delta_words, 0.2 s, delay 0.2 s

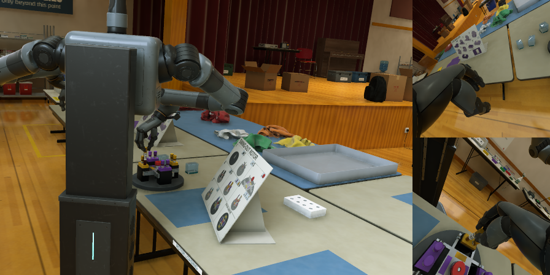R -228 452 1668, -3 100 0, -87 -3 -50, 7, tips 17 35 123, 25 59 124, 6 58 125, -14 43 56. L -631 336 1863, 0 100 0, -49 0 -87, 39, tips 17 -19 124, 26 -74 125, 6 -75 124, -13 -40 66. Base. Camera 1425, 2 23 97, 100 -8 0

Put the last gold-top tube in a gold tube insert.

R left 1 down 39 tipaway 0 close 7t501511497i500495498m500494497r500499501 L right 0 open 1t500500500i500500500m500499500r500499499
